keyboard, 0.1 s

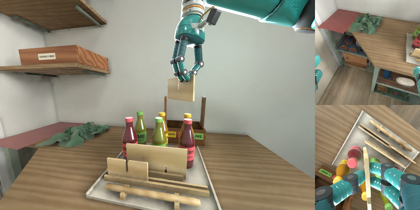R 86 -32 313, -4 100 -2, -90 -5 -44, 0, tips 0 -9 145, 12 8 146, -12 8 147. L -423 -74 -36, -9 56 82, 100 3 9, 126, tips 0 75 145, 12 -74 147, -12 -74 147. Base. Head -39 9. Camera 300, 0 16 99, 100 0 0

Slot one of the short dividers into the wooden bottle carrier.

R> d4 f4 w12 e2 x1
